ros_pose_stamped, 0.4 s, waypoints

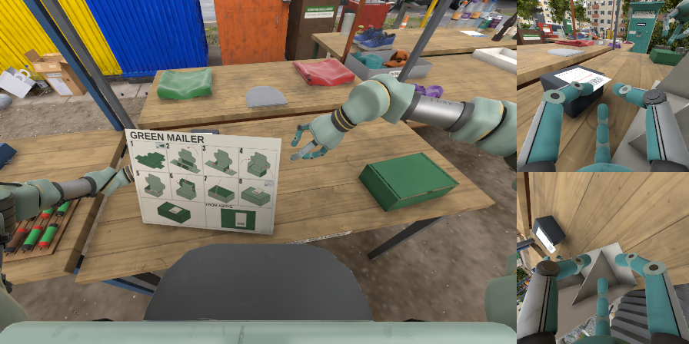R 521 -123 974, 19 50 -84, -87 -31 -38, 42, tips 0 -29 146, 25 15 147, -25 14 147. L 591 283 885, 53 -84 -4, -69 -46 55, 34, tips 0 25 146, 22 -12 147, -21 -12 147. Base. Head 0 50. Camera 103 1 1377, 64 0 -77, 0 -100 0
right_pose: {position: {x: 0.5211, y: -0.1227, z: 0.9738}, orientation: {x: -0.807, y: 0.521, z: 0.058, w: 0.274}}
right_gripper: {position: 0.0416}
right_thumb: {thumb_x: 0.0000, thumb_y: -0.0285, thumb_z: 0.1461}
right_index: {index_x: 0.0249, index_y: 0.0146, index_z: 0.1467}
right_middle: {middle_x: -0.0251, middle_y: 0.0144, middle_z: 0.1468}
left_pose: {position: {x: 0.5908, y: 0.2833, z: 0.8851}, orientation: {x: 0.705, y: -0.151, z: 0.485, w: 0.496}}
left_gripper: {position: 0.0338}
left_thumb: {thumb_x: 0.0000, thumb_y: 0.0252, thumb_z: 0.1465}
left_index: {index_x: 0.0217, index_y: -0.0125, index_z: 0.1466}
left_middle: {middle_x: -0.0212, middle_y: -0.0124, middle_z: 0.1467}
base: {forward: 0.0000, left: 0.0000, turn_left: 0.000}
head: {pan: 0.001, tilt: 0.872}

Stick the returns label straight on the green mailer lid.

right_gripper: {position: 0.0418}
right_thumb: {thumb_x: 0.0000, thumb_y: -0.0287, thumb_z: 0.1461}
right_index: {index_x: 0.0253, index_y: 0.0148, index_z: 0.1468}
right_middle: {middle_x: -0.0255, middle_y: 0.0145, middle_z: 0.1469}
left_pose: {position: {x: 0.6119, y: 0.2531, z: 0.8822}, orientation: {x: 0.705, y: -0.155, z: 0.487, w: 0.493}}
left_gripper: {position: 0.0342}
left_thumb: {thumb_x: 0.0000, thumb_y: 0.0247, thumb_z: 0.1466}
left_index: {index_x: 0.0217, index_y: -0.0121, index_z: 0.1465}
left_middle: {middle_x: -0.0217, middle_y: -0.0121, middle_z: 0.1466}
base: {forward: 0.0000, left: -0.0001, turn_left: 0.000}
